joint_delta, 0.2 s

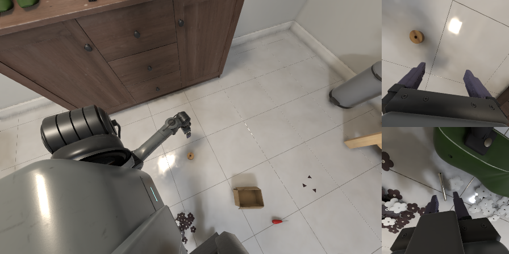R joints -26 40 -48 58 -4 -12 32, -21 -420 37, -1 0 -100, 48 -88 0, 38. L joints -15 -4 19 99 -14 -83 -6, 318 337 243, 0 0 -100, 0 100 0, 94. Torso joints 17. Base. Camera 190 48 1125, 19 31 -93, 85 -53 0

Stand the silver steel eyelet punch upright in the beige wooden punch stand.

R502498500498500499500500 L501500501500500500499500 B500500500
